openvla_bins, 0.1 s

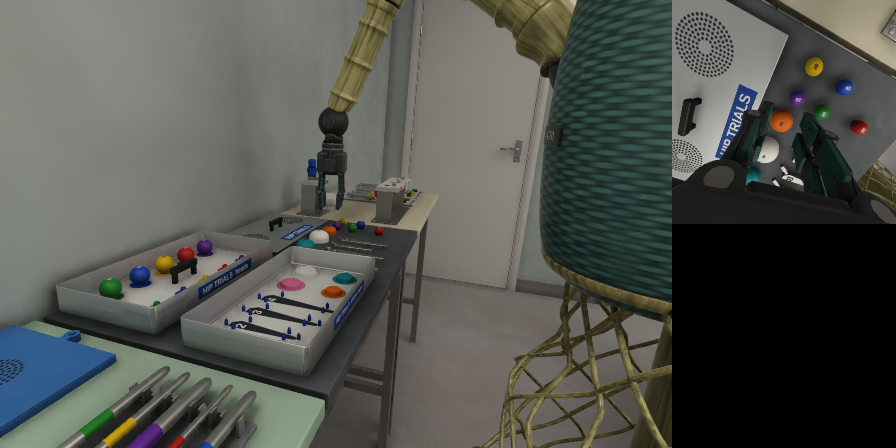R -15 -67 1155, -4 97 25, 98 8 -17, 37. Base. Camera 320, 4 -97 -25

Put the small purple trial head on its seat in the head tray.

132 131 134 128 129 128 84 128 128 128
